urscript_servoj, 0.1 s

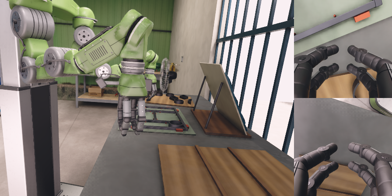R joints 23 7 85 23 115 154 -26, 522 -384 125, 0 0 -100, -47 88 0, 17, tips 18 -16 147, 18 17 147, -18 16 146, -18 -16 146. L joints 22 -21 89 48 70 -157 34, 453 336 66, 0 -3 -100, -97 23 0, 14, tips 18 15 147, 18 -15 147, -18 -15 146, -18 15 146. Torso joints 682. Base. Camera 639 -847 314, -16 97 -21, 98 17 7
servoj([0.4012, 0.1168, 1.4839, 0.4061, 2.0026, 2.6912, -0.4560]) # right
rq_move(221) # right
set_thumb([0.018, -0.016, 0.147]) # right
set_index([0.018, 0.017, 0.147]) # right
set_middle([-0.018, 0.016, 0.146]) # right
set_ring([-0.018, -0.016, 0.146]) # right
servoj([0.3757, -0.3717, 1.5457, 0.8415, 1.2162, -2.7411, 0.5959]) # left
rq_move(227) # left
set_thumb([0.018, 0.015, 0.147]) # left
set_index([0.018, -0.015, 0.147]) # left
set_middle([-0.018, -0.015, 0.146]) # left
set_ring([-0.018, 0.015, 0.146]) # left
set_torso([0.682])
set_base([0.000, 0.000, 0.0000])

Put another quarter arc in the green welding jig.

servoj([0.4009, 0.1127, 1.4823, 0.4093, 2.0093, 2.6828, -0.4486]) # right
set_middle([-0.018, 0.016, 0.147]) # right
set_ring([-0.018, -0.017, 0.147]) # right
servoj([0.5072, -0.2460, 1.4778, 0.7670, 1.1263, -2.6676, 0.5109]) # left
set_torso([0.684])
set_base([0.000, 0.000, -0.0002])
